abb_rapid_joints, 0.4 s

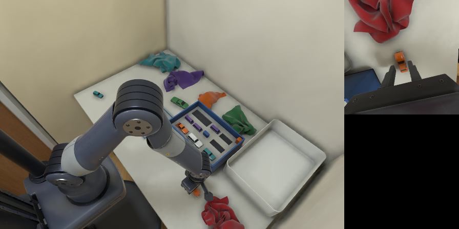R joints 37 48 99 1 33 50, 384 -245 843, 0 1 -100, -100 -3 0, 36. Torso joints 547. Base. Camera 150 -399 1690, 38 47 -80, 78 -63 -1
MoveAbsJ [37.3,48.2,99.3,0.5,32.6,50.4], vmax, fine, tool0;
g_MoveTo 35.6;
Set_torso [546.5];
Set_base [0.0,0.0,0.0];

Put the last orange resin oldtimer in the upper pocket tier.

MoveAbsJ [36.9,50.9,99.3,0.1,29.5,51.2], vmax, fine, tool0;
Set_base [0.0,0.1,0.0];
